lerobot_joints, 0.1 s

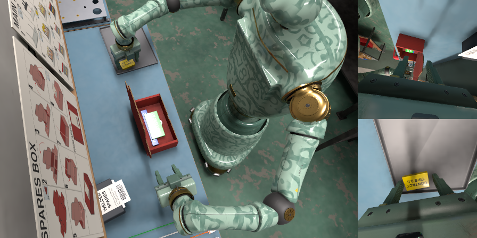R joints 62 36 -47 90 107 -133 -16, 548 -253 17, -1 0 -100, -97 -23 1, 76. L joints 60 52 -32 86 141 -107 -28, 544 267 144, 4 -74 -67, 100 6 -1, 46. Torso joints 243. Base. Camera 649 414 993, -22 -34 -92, -94 31 11
{"right_j1.pos": 62.3, "right_j2.pos": 35.8, "right_j3.pos": -46.7, "right_j4.pos": 90.1, "right_j5.pos": 107.2, "right_j6.pos": -133.1, "right_j7.pos": -16.2, "right_grip.pos": 69, "left_j1.pos": 60.4, "left_j2.pos": 52.1, "left_j3.pos": -32.5, "left_j4.pos": 86.4, "left_j5.pos": 141.5, "left_j6.pos": -107.5, "left_j7.pos": -27.7, "left_grip.pos": 42, "t1.pos": 243.1, "forward.pos": 0.0, "left.pos": 0.0, "turn_left.pos": 0.0}

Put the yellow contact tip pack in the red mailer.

{"right_j1.pos": 62.4, "right_j2.pos": 35.9, "right_j3.pos": -46.8, "right_j4.pos": 90.3, "right_j5.pos": 107.4, "right_j6.pos": -133.2, "right_j7.pos": -16.1, "right_grip.pos": 52, "left_j1.pos": 60.3, "left_j2.pos": 52.1, "left_j3.pos": -32.5, "left_j4.pos": 86.4, "left_j5.pos": 141.5, "left_j6.pos": -107.5, "left_j7.pos": -27.7, "left_grip.pos": 42, "t1.pos": 243.2, "forward.pos": 0.0, "left.pos": 0.0, "turn_left.pos": 0.0}
